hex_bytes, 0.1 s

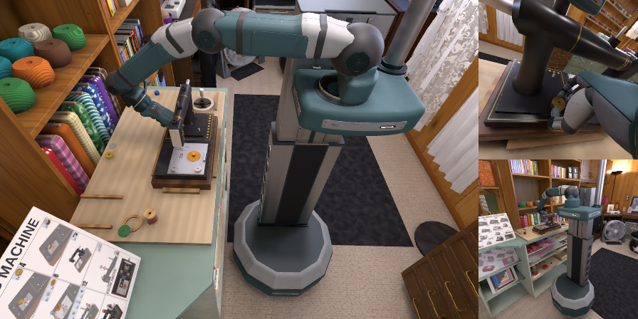R -221 653 712, 16 96 21, 88 -4 -48, 12, tips 16 28 107, 19 65 108, 6 45 63. Base. Camera 1606, 2 75 66, 100 -2 0

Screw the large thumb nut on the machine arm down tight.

8008008007F385C84AFFF800800800800800800800800800800800800
